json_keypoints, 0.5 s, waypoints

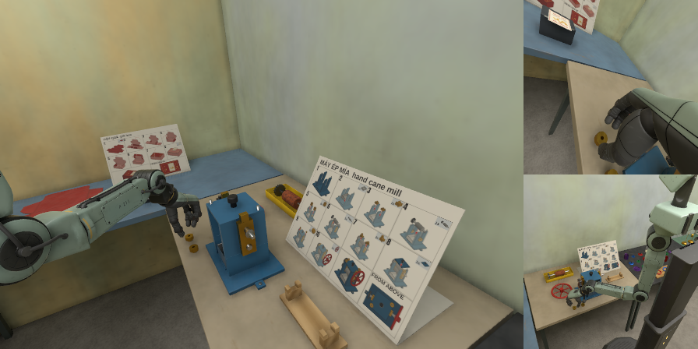R 424 319 56, 0 0 -100, 78 63 0, 39, tips 19 27 149, 31 85 150, 8 85 150, -13 48 80. Base. Camera 261 -510 553, 47 79 -38, 83 -54 -10
{"arm": {"points": [424.0, 319.5, 176.0, 401.5, 300.7, 56.0, 447.1, 337.8, 56.0], "thumb": [19.3, 27.0, 148.7], "index": [30.6, 84.9, 149.9], "middle": [8.4, 85.0, 149.5], "ring": [-13.4, 48.4, 79.7]}, "base": [0.0, 0.0, 0.000]}

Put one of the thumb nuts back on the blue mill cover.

{"arm": {"points": [425.6, 319.0, 140.5, 403.0, 300.1, 20.5, 448.9, 337.4, 20.6], "thumb": [19.4, 26.9, 148.7], "index": [30.6, 84.7, 149.9], "middle": [8.6, 85.6, 149.6], "ring": [-13.4, 48.4, 79.8]}, "base": [-0.1, 0.0, 0.000]}
